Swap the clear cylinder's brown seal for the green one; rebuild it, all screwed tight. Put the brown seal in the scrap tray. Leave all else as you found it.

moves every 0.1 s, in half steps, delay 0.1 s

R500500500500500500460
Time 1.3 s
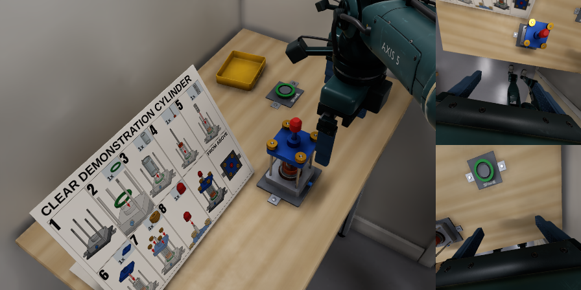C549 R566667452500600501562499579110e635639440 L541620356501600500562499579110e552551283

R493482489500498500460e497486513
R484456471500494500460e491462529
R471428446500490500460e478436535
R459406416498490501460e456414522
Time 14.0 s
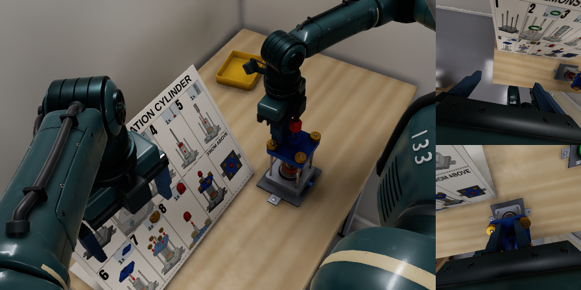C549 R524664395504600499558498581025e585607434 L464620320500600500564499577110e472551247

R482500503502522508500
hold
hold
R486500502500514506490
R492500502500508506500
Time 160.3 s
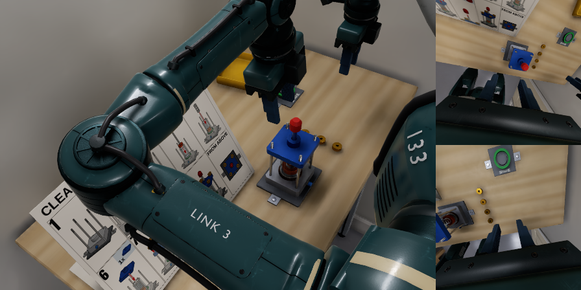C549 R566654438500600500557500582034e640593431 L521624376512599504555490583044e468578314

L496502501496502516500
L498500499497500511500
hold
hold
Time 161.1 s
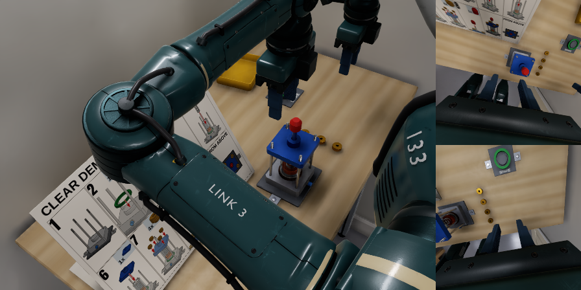C549 R566654438500600500557500582034e640593431 L523625380500600500557500582044e475574322

L532578552
L520574530502502499500
L507546513
hold
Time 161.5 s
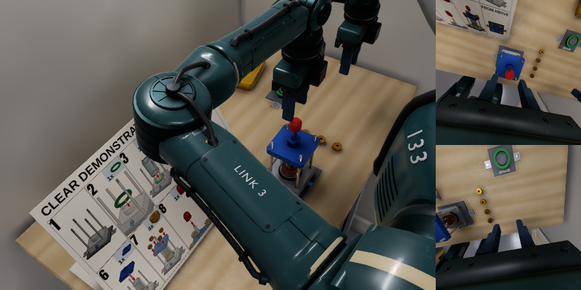C549 R566654438500600500557500582034e640593431 L530641391500600500557500582044e483581332

hold
hold
L501528498500498500500
L503556497
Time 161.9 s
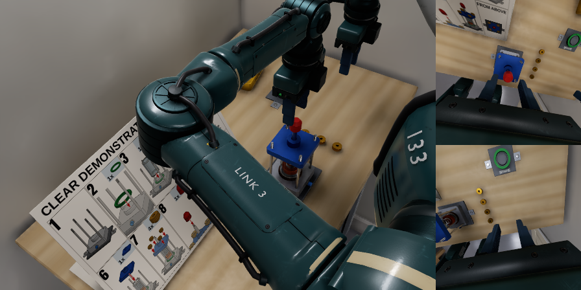C549 R566654438500600500557500583034e640593431 L530643391500600501557499582044e483582332

L504572499
L500572500e506534509
L499560498e506522507
L500544500e503518503
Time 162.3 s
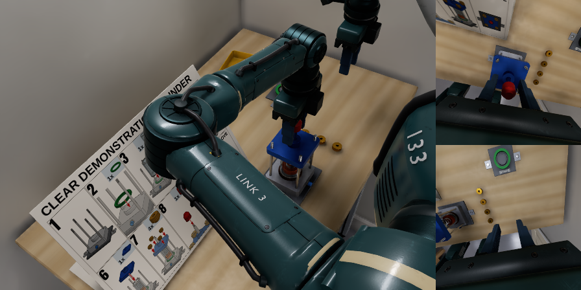C549 R566654438500600500557500582034e640593431 L531658391500600500557500582044e483590333

Re500496500 L500524500500500500500e501514504
hold
hold
hold
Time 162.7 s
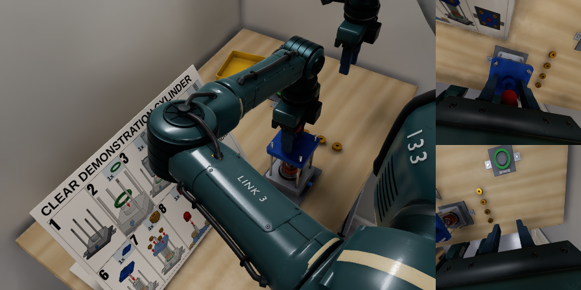C549 R566654438500600500557500582034e640592431 L531663391500600500557500582044e483592333

L500500500
L500504500
L500508500
L500512500
L500512500
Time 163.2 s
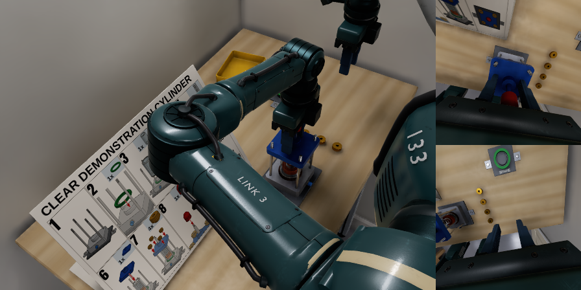C549 R566654438500600500557500582034e640592431 L531664391500600500557500582044e484593333

L500500500
hold
hold
hold
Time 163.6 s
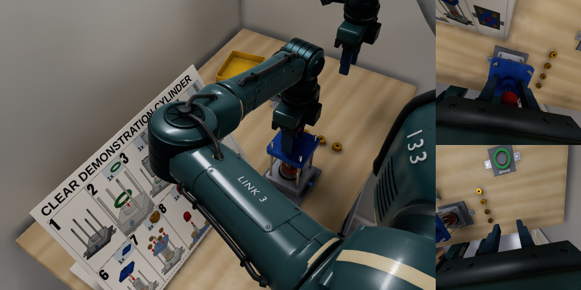C549 R566654438500600500557500582034e640592431 L531664391500600500557500582044e484593333

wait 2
L500498500500500500460
L500496500500500500460
L500496500500500500460
L500498500500500500465
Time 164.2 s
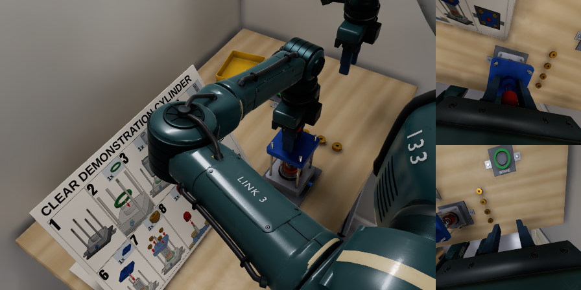C549 R566654438500600500557500583034e640592431 L531663391500600500557500582031e484593333

hold
hold
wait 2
R500500500500500500532 L500480500
L500462500
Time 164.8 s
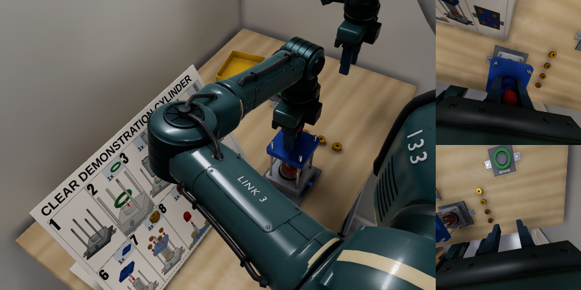C549 R566654438500600500557500582035e640592431 L531663391500600500557500582027e484593333

L500450500
L500446500
L500428500
L500410500
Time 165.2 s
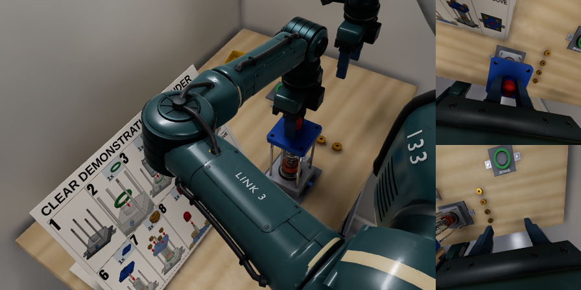C549 R566654438500600500557500582066e640592431 L531652391500600500557500582027e483588333

L500396500e503446495
L502394499e507442494
L502408501e506450492
L500428500
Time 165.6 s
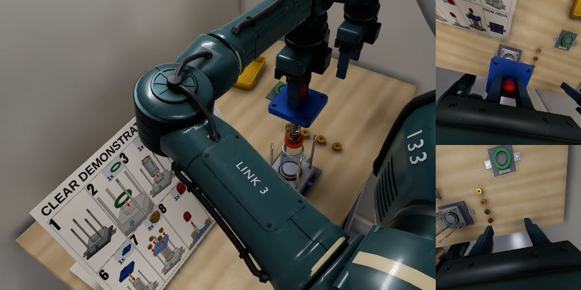C549 R566654438500600500557500582066e640593431 L531628391500600500557500582027e484575331

L497460497
R499500496 L492488486
R488500485 L477498460
R472500466 L460498434
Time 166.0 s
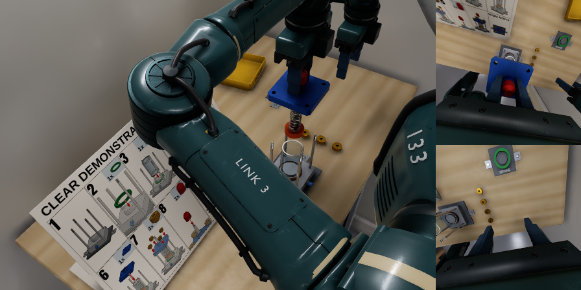C549 R565654437500600500557500582066e640592431 L529623388500600500557500582027e483573330

R453500438 L446498411
R436500415 L440498396e430498407
R427500403 L436498391e433502396
R424500400 L436498389e441504387
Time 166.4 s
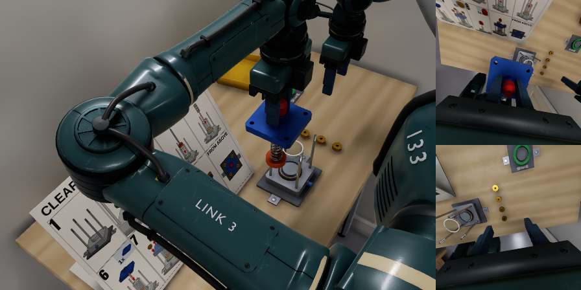C549 R554654422500600500557500582066e630593435 L517623368500600501557500582027e469573314

R424500400 L436498389e450508379
R427500401 L439498392e461510376
R433500410 L442498397
R443500424 L448498410
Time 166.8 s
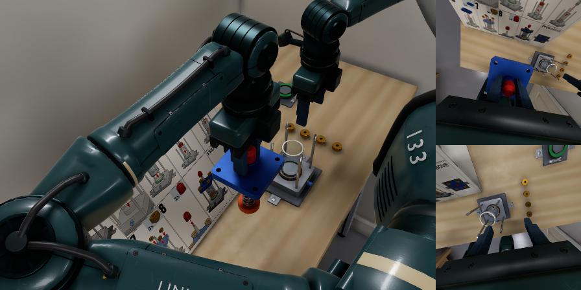C549 R537654400500600500556500583066e605595439 L503623344500600501557500582027e458575287

R463498452e435500490 L465498437
R482502478e469498494 L481498466
R494522493e489506497 L493498487
R500548500
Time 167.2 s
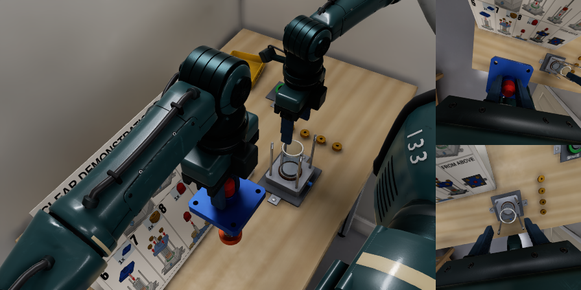C549 R530655391500600500557500582066e590595437 L496623333500600500557500582027e456577269

R500568500500500500500
R500576500 L500496500
R500564500
R500544500
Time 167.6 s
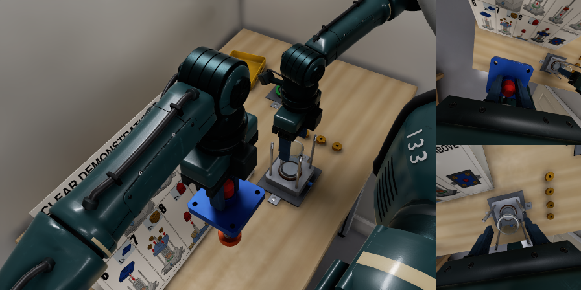C549 R530670391500600500557500582066e589602436 L496623332500600500557500582027e456578269

R500522500
hold
hold
hold
R502500501500500500460
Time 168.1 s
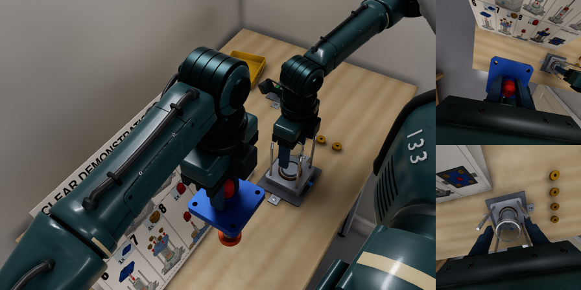C549 R530674391500600500557500582066e589605436 L496623332500600500557500582027e456578269

R501500502500500500460
R500500500500500500460
R499500498500500500460
R502500499500500500460
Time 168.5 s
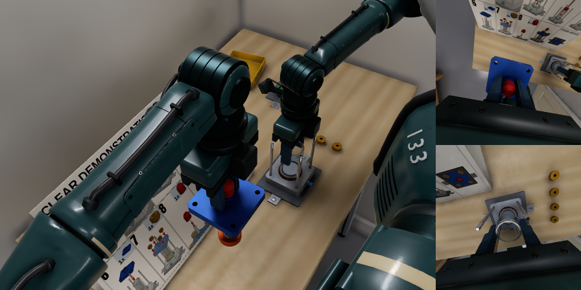C549 R530674391500600500557500582047e589605436 L496623332500600500557500582027e456578269

R502500499500500500490
R500500500500500500490
R500500500500500500490
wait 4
R500480500
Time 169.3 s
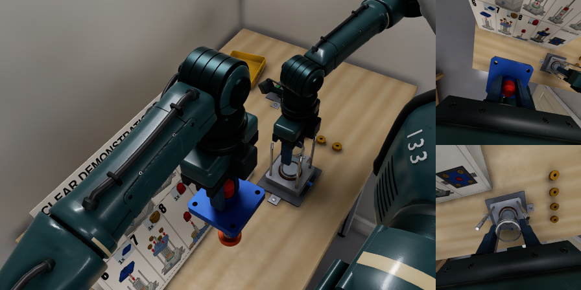C549 R530674391500600500557500582047e589605436 L496623332500600500557500582027e456578269

R500456500
R500428500e502462506
R502408499e502452506
R501398498e502446506
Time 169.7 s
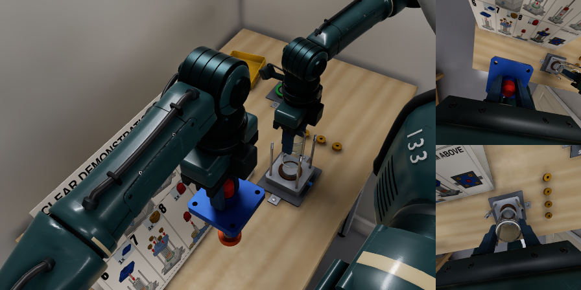C549 R530659391500600500557500582047e590598437 L496623332500600500557500582027e456577269

R505398503
R522418527
R538450558
R548500597
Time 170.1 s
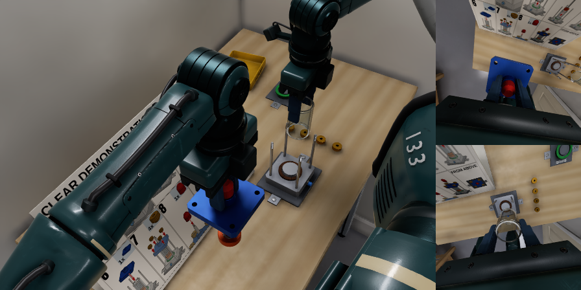C549 R534642397500600500557500582047e598589438 L496623332500600500557500582027e456578269

R543546625
R505580629
R456598617e485530500
R410608592e421536498
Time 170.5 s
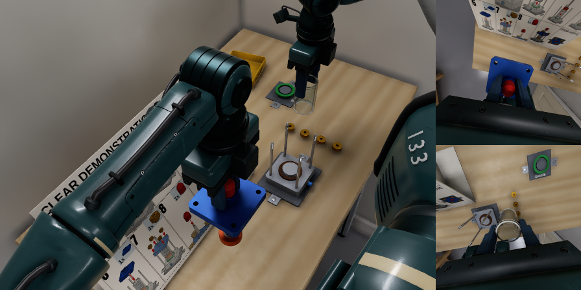C549 R538654421500600499557501582047e611594439 L496623333500600500557500582027e456578269

R384608570e388544490
R403596542e403544484
R439578518e436534484
R470556504
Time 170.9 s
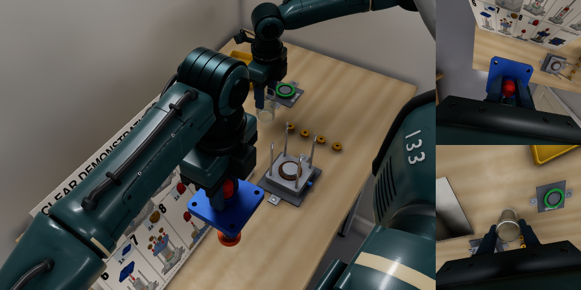C549 R517676435501600500557500582047e592603437 L496623333500600500557500582027e456578269

R487534499501500502500 L502496499
R496516499
hold
R499500498
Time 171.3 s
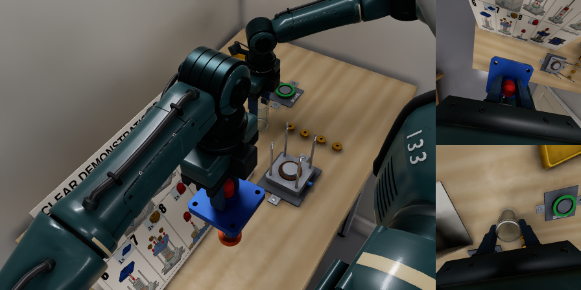C549 R515683435500600500557500582047e587606435 L496623332500600500557500582027e456578269

hold
R499500498500500500519
hold
R500494500
R500470500
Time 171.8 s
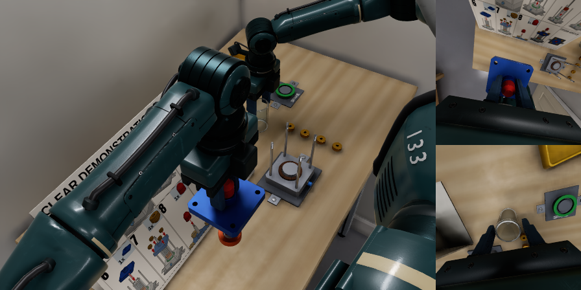C549 R515683435500600500557500582062e587607435 L496623332500600500557500582027e456578269

R502444499
R507418496
R515404488
R541418467
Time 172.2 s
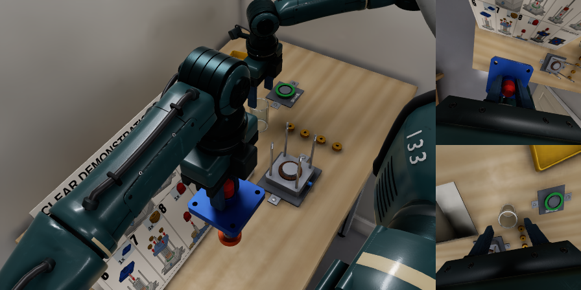C549 R516668434500600500557500582066e589602436 L496623332500600500557500582027e456578269

R565444442e561472511
R571472415e553484507
R561492395e532494502
R539502382
